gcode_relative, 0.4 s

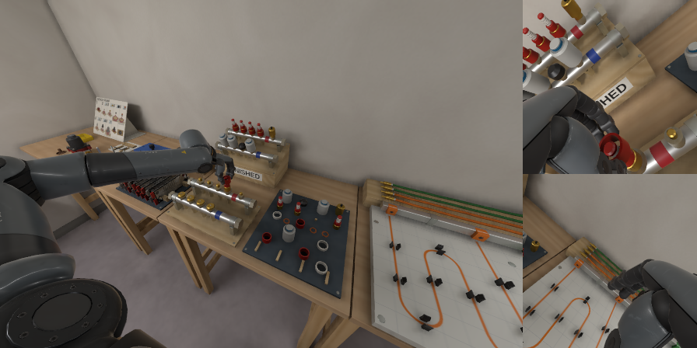R 401 -365 403, -1 0 -100, 100 0 -1, 96, tips 17 -13 122, 29 106 123, 6 107 125, -18 107 121. L 602 378 151, 0 0 -100, -100 7 0, 25, tips 16 -26 123, 25 -69 125, 6 -67 124, -14 -43 56. Base. Head 22 36. Camera 131 33 578, 75 30 -58, 37 -93 0

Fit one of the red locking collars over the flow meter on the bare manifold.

T2 G91 G1 X-0.3 Y0.4 Z-30.4 A0.0 B0.0 C0.0 S10.5
